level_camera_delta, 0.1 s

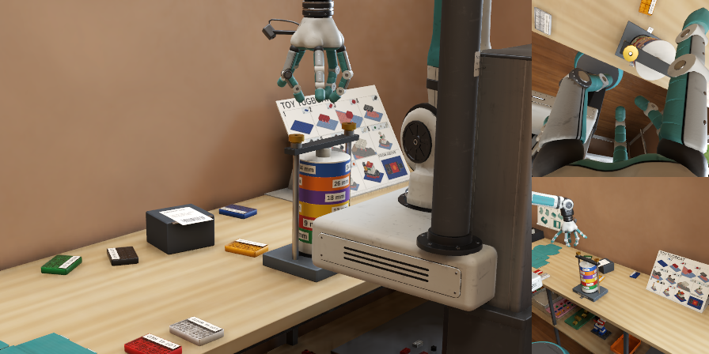R 99 267 1697, 0 100 0, 95 0 30, 50, tips 0 -33 147, 108 -35 133, 19 27 147, -19 26 146, -112 -36 129. Base. Camera 646, 0 25 97, 100 0 0

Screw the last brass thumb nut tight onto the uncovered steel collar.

done
